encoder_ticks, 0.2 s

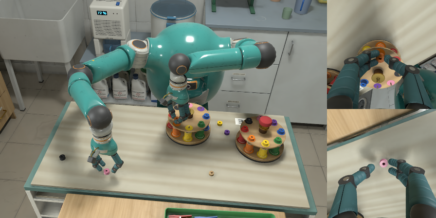R joints 115 70 -71 71 -84 99 -40, 616 -324 43, 0 -1 -100, -38 -93 1, 30, tips 0 -24 146, 12 23 147, -12 23 147. L joints 146 34 -85 86 -61 89 -57, 443 -78 114, -1 -1 -100, -76 -65 1, 10, tips 0 14 145, 12 -12 146, -12 -14 146. Torso joints 357. Base. Camera 1326 -158 920, -76 3 -65, 3 100 1
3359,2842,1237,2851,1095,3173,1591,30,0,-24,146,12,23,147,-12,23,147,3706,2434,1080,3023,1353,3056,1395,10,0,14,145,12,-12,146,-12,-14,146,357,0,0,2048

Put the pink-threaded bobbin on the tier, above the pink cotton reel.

3352,2844,1237,2857,1094,3165,1594,31,0,-24,146,12,23,147,-12,23,147,3703,2433,1079,3021,1351,3055,1393,0,0,5,141,12,-6,143,-12,-7,143,357,0,0,2048
